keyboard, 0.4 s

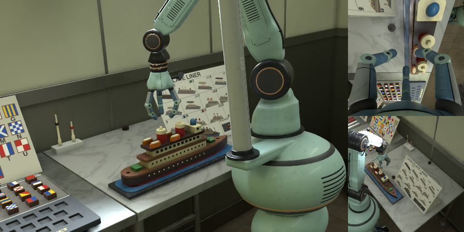R -64 412 1349, 1 100 0, 16 0 -99, 46, tips 0 -31 146, 27 16 146, -27 16 147. Base. Camera 1430, -2 30 95, 100 6 0

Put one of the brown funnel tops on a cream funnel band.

> a24 f76 w44 l2 x1
